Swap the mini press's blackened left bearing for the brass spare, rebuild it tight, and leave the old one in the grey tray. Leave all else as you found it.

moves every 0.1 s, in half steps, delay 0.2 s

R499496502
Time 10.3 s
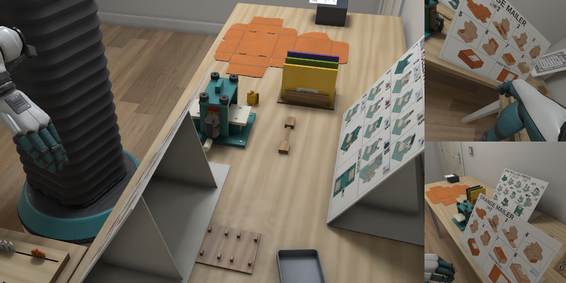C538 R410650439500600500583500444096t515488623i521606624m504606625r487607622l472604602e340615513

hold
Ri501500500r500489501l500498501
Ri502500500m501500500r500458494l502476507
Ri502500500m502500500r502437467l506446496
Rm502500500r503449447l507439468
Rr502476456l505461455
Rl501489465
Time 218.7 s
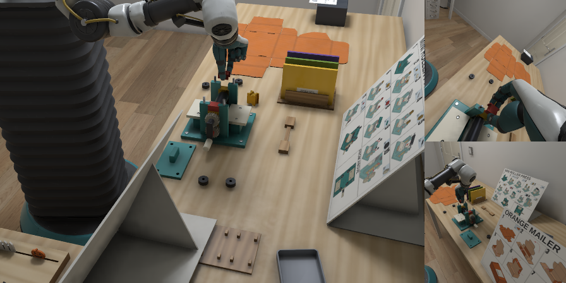C538 R507643512500600500527500596014t515533624i523562625m506561626r490541557l478541551e431608512

R500524573500488500500
R500550585500486500500
R501566590499484502500
R501570590500484500500
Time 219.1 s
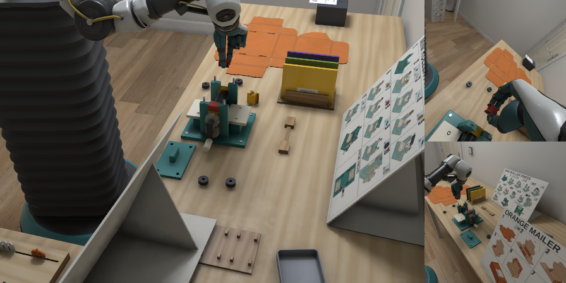C538 R508644525500600500519500598014t515533624i523562625m506561626r490542556l478541551e432611522

R502570592500484500500
R500572592500484500500
R500568579501486498500
R498570556499490498500
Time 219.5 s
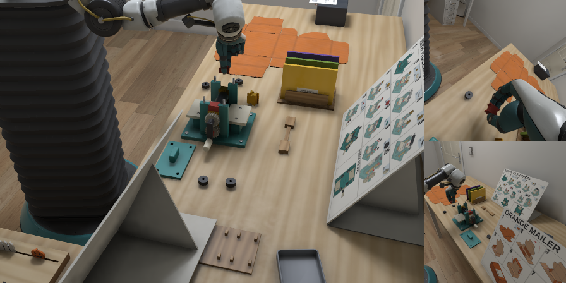C538 R509660544499600500507500600014t515533624i523562625m506561626r490542556l478541551e434612537

R500556529
R499536512500498500500
R498516501
R498504501
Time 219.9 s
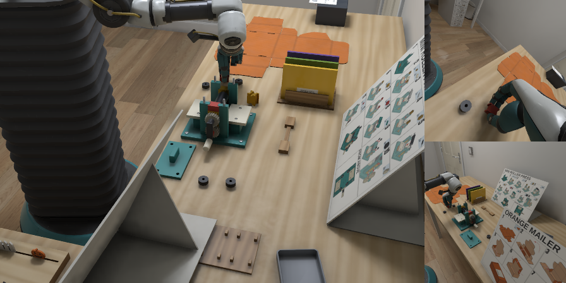C538 R509675554499600500501500600014t515533624i523562625m506561626r490542556l478541551e437610542

hold
hold
Rt500511497i500496499m500493497r500501500
Rt500504499i500499500m500498499
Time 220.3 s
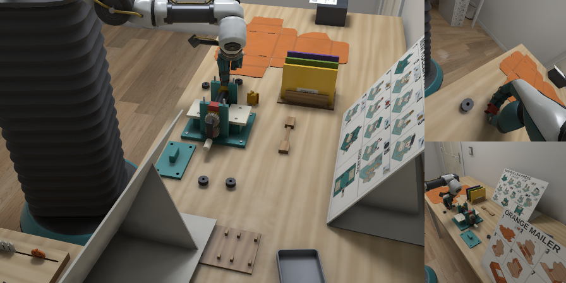C538 R509676554499600500501500600014t515533624i523562625m506561626r490542556l478541551e437609542

Rt500499500i500501500m500501500r500499500
R498496501t500497500i500503500m500503500r500499500
Rt500495500i500505500m500505500
Rt500493499i500507500m500508499r500500503l500500503
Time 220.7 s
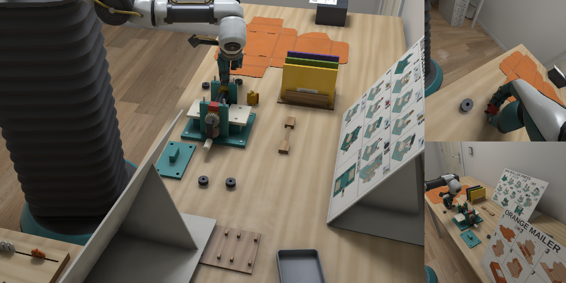C538 R509676554499600500501500600016t515531625i523563625m506562626r490542556l478541551e437609542

Rt500495500i500503501m500505500r500499504l500499503
Ri500501500m500502500r500499507l501498506
Rl500499504
R499494502r500500504l500500503
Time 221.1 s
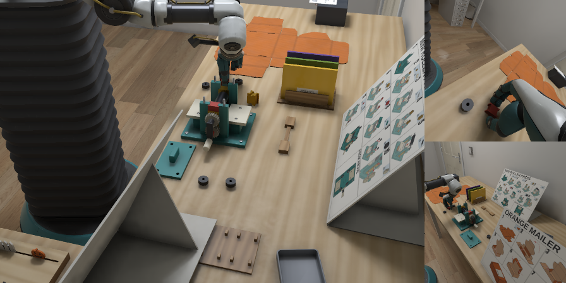C538 R509676554499600500501500600030t515525624i523570625m506569625r490541559l478541553e437609542

Rt500501500l500500502
R498494501r500500502
R498492501
R498480501l500500501
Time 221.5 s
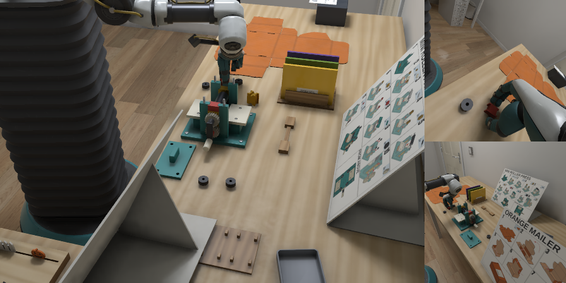C538 R509676554499600500501500600030t515524625i523569625m506569626r490541564l478540557e437609542

R497464497
R493440475500504500500
R490420449500506500500l501499501
R488414426500508500500
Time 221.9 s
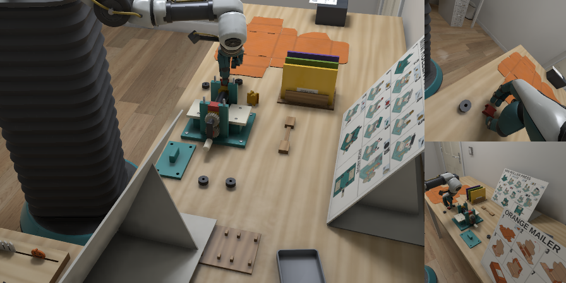C538 R509671553499600500501500600029t515525624i523569625m506569626r490541566l478540559e435612541

R487418415500510500500
R487418409500510500500
R487422409500510500500
R487434402499512502500
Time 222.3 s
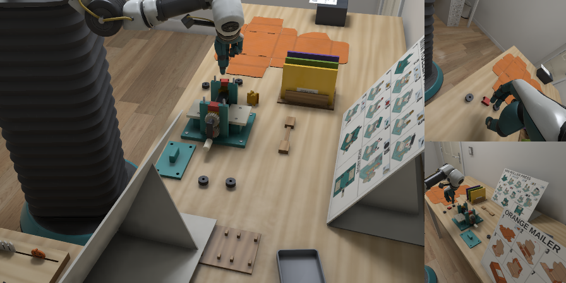C538 R507653537500600500508500600029t515525624i523569625m506569626r490541566l479539560e432613527

R485450396499512502500
R483470387502512501500
R482486384500512500500
R484498385500514500500
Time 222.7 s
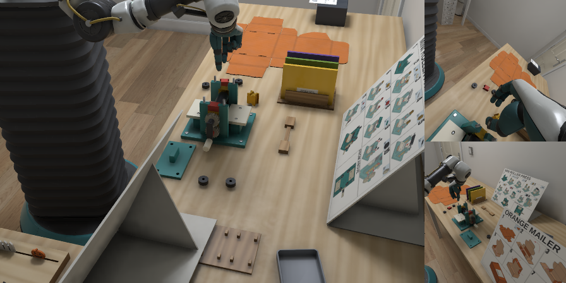C538 R504641515500600500516501599029t515525624i523569625m506569626r490541566l479539560e429608510

R485502396500512500500
R487508421500508500500
R493510454499506498500
R495506482
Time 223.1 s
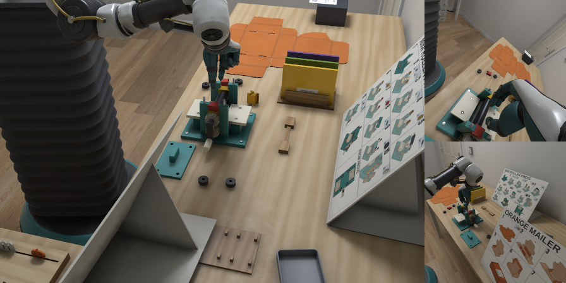C538 R501641493499600500524500597029t515525624i523569625m506569626r490541566l479539560e427603500

hold
hold
hold
hold
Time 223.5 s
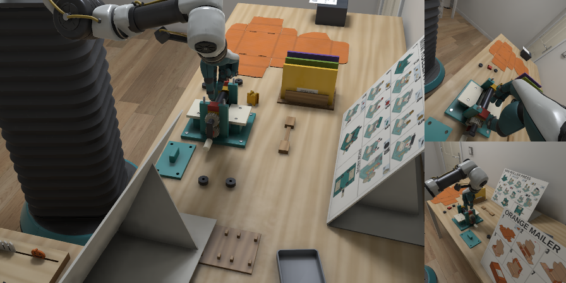C538 R501643486500600500527500596029t515525624i523569625m506569626r490541566l479539560e427601497

R498510501
R498522501
R497534503
R499538504t500505500i501496500m500495500
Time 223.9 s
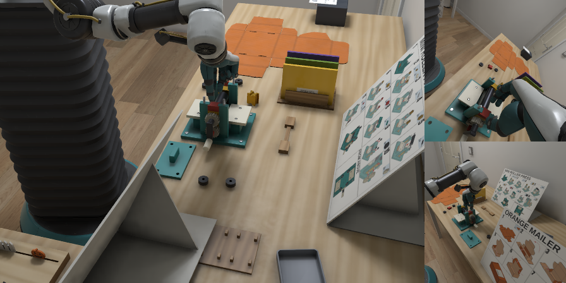C538 R500646486500600500527500596029t515525624i523569625m506569626r490541566l479539560e427601498

R497530503
R498516501500500500500t500505500m500494500
Rt500505500i500496501m500494500
R497498503t500504500i500496501m500494500
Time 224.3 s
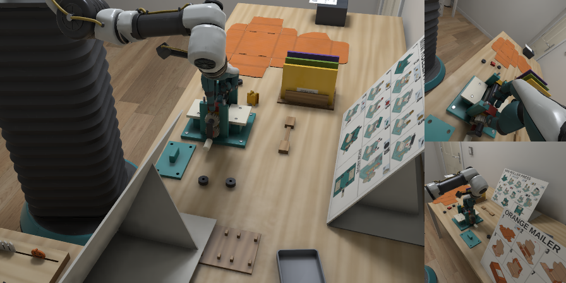C538 R501653486500600500527500596020t515530625i524565625m506564626r490541566l479539560e428601500

R497496503t499500500i500495500m500499500
Ri500495499m500500499
Rt500507498i499496499m500496498l500500499
Rt502514496i499495498m500493497r500500497l500500498
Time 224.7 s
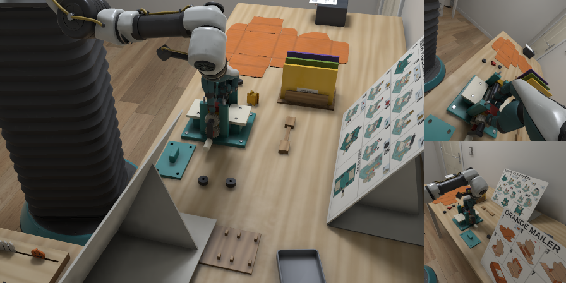C538 R501653486500600500527500596017t515530625i524562626m506562626r490541566l479539560e428601500

R498494501t502518495i498493498m500491497l501500497
R498484501r500500497
R497470503t502516495r500500497l501501497
R497456503t502515495i499492497r500500497
R496450505r500500497l500500498
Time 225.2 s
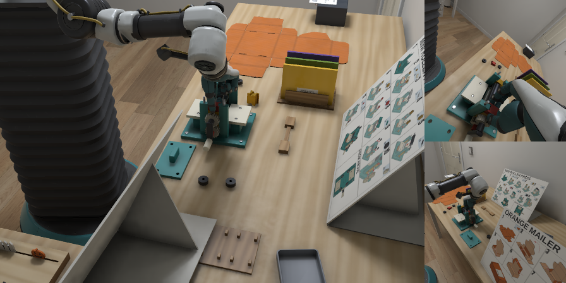C538 R501652486500600500527500596014t515532624i524562626m507561626r490540563l479539557e428601499

R492450521500504500500r500500497l500500498
R484456541500508500500
R475472570500512500500r500501497l500501498
R469492591500514500500
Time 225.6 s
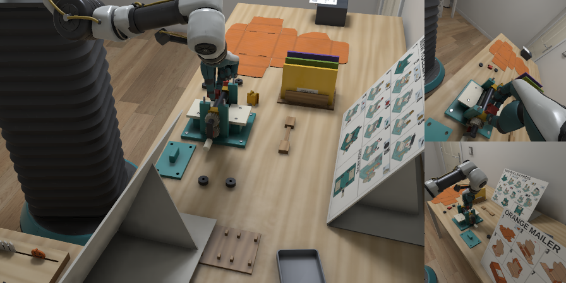C538 R500642489500600500529500596014t515532624i524561625m507561626r490540559l479539554e423604497

R465510604502516501500
R465524606502518501500r499501499l500501499
R468550597502516501500
R472574581500514500500
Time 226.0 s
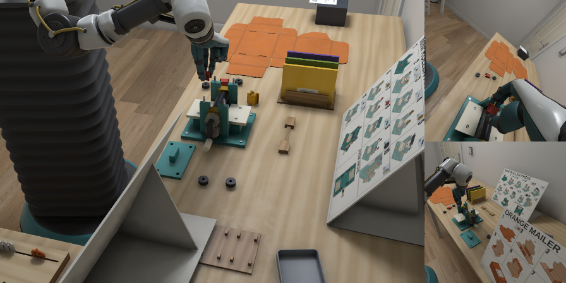C538 R493642508500600500539500592014t515532624i524561625m507561626r491541557l479540552e411617501

R478590569500512500500i499493498r500502499l500501499
R481596557500510500500
R486594542500506500500
R490584526500504500500
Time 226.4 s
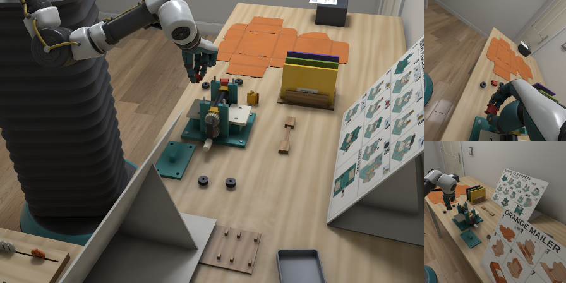C538 R488659525500600500549500587014t515532624i524561625m507561626r490543556l478542551e402628515

R494558513
R497534503
R499514502
hold
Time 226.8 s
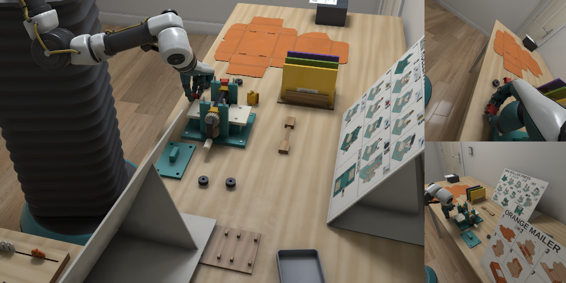C538 R487675530499600500551500586014t516532624i524561626m507561626r490543556l478542551e399631521

hold
hold
hold
hold
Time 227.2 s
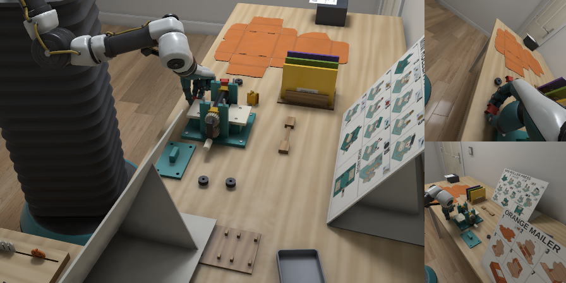C538 R487676530500600500551500586014t516532624i524561626m507561626r490543556l478542551e399631521

R500498500
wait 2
R499498502t502513496i499494498m499493497
Rt501505499i499497500m500497499
Rt500499500i500501500m500501500
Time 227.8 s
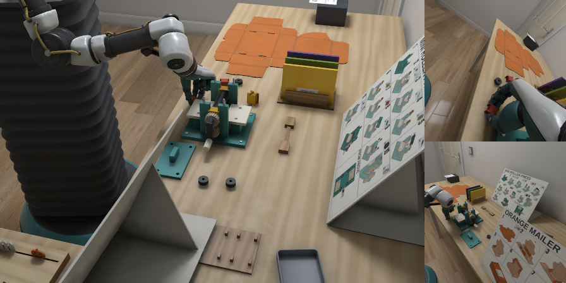C538 R487676529500600500551500586014t516532624i524561626m507561626r490543556l478542551e400631521

Rt500497500i500503500m500503500
Rt500496500i500505500m500505500
Rt499493500i500507500m500508500r500498504l500498503
Rt499496500m500507500r500499503
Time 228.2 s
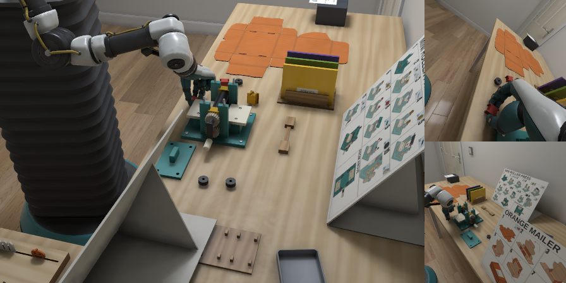C538 R487676529500600500551500586020t516529625i524564626m507564626r490543556l478542551e400631521

Rm499506500r500498507l501498506
Ri499501500r500499504l501500504
Ri499499500m499500500r500500504l501500502
Rm500498500r500500502l500500502
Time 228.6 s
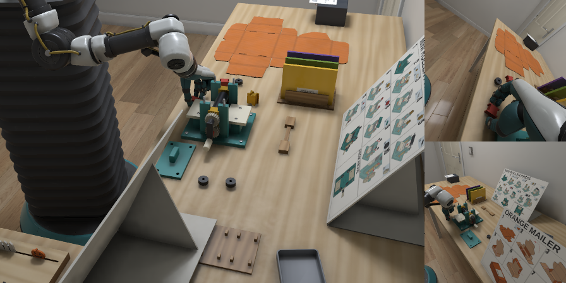C538 R487676529500600500551500586031t515525625i524570626m506571626r490541562l479540556e400631521

R499496502r500500502
Rr500500502
R499494502r500500502l500500501
R499492502t500497500i500503500m500503500r500499501
R499484502t500496500i500504500m500504500r500499501l500500501
R500470500
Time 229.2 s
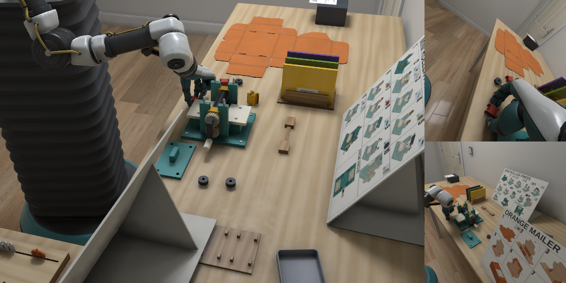C538 R487676530500600500551500586029t515525625i523569626m506569625r490541565l478540558e400631521

R502442494499508498500
R506414485497520495500
R512398474494534492500
R517396463492544491500
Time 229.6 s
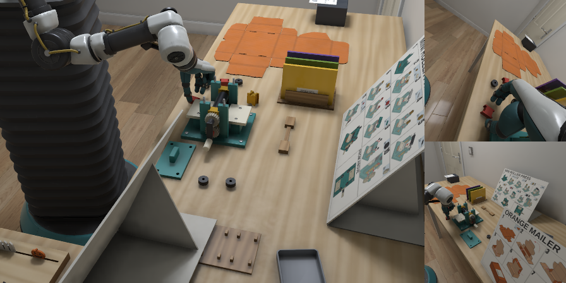C538 R487667528501600499555500584037t515521625i523572626m506573626r490540566l478540559e399630518

R521406456490554491500
R524416453488560490500
R527440452486562492500
R529466450483564493500
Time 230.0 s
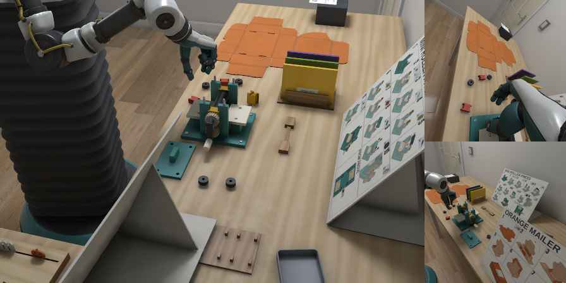C538 R492646519506599492580500559037t515521625i523572626m506573626r490540566l478540559e399629514

R529494450481564494500
R530516448480564496500
R529530450481562501500
R528540454483558501500
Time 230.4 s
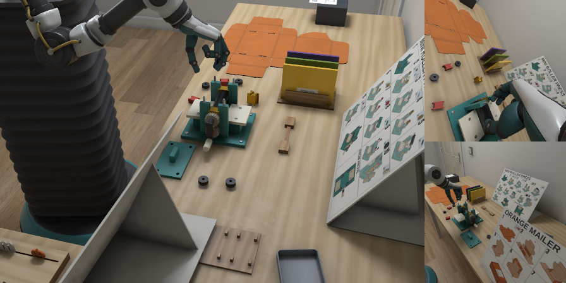C538 R498641507504597478599500516037t515521625i523572626m506573626r490540566l478540559e404630524

R523534465485546502500
R513524477489530503500
R505512489493516502500
R501502498
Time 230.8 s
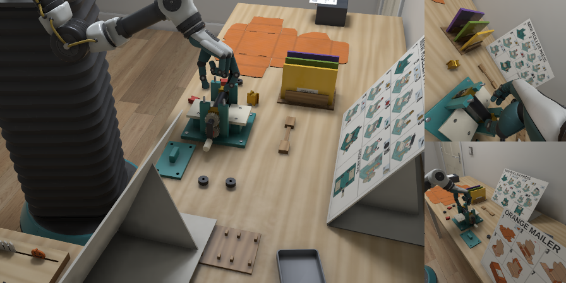C538 R503648498493595470598500480037t515521625i523572626m506573626r490540566l478540559e410629530

hold
hold
hold
R499512504
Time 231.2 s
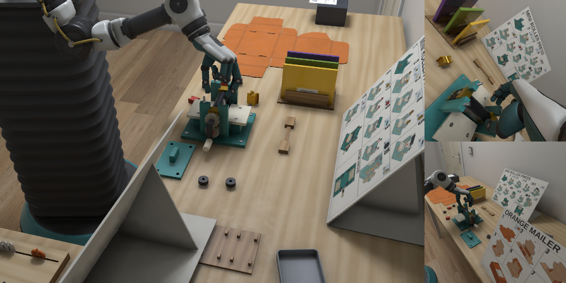C538 R503649496490594467596501473037t515521625i523572626m506573626r490540566l478540559e411629532

R499526502
R498538501
R498544501t500507500i500494500m500495500
R497534503
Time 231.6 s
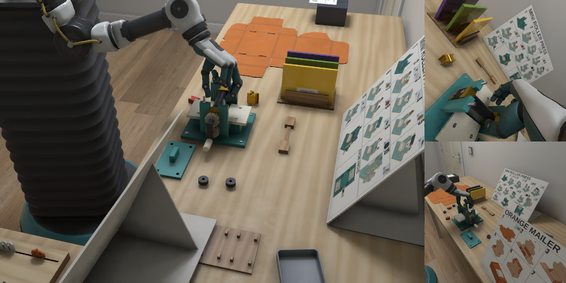C538 R504654496490594467596501473037t515521625i523572626m506573626r490540566l478540559e410629532

R497518503499500498500t500506500i500493500m500495500
R498506501t500505500i500493500m500494500
Rt500501500i500498500
Rt500502499i500497499m500499499
